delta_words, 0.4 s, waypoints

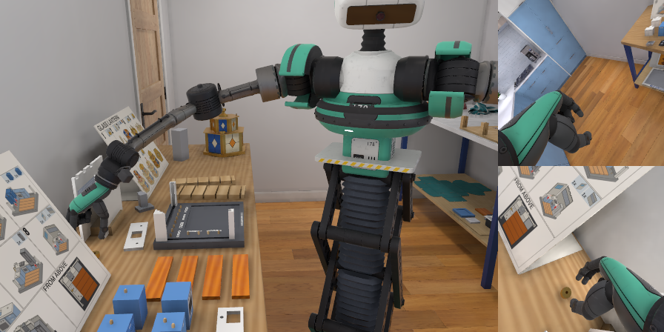R -407 457 904, 0 100 -1, -87 0 -50, 36, tips 15 21 124, 24 72 126, 6 72 125, -9 40 66, -21 39 59. L 549 180 601, 0 100 1, 35 -1 94, 19, tips 15 -23 124, 15 -70 125, 7 -44 74, -10 -40 66, -21 -39 59. Base. Camera 513, -1 30 96, 100 2 0

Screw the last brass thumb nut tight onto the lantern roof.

R right 5 down 10 near 5 ccw 11 close 1t500500500m500500500r500499499l500500500 L right 0 close 1t500500500i500501500m500500500r500500500l500500500 B500500500
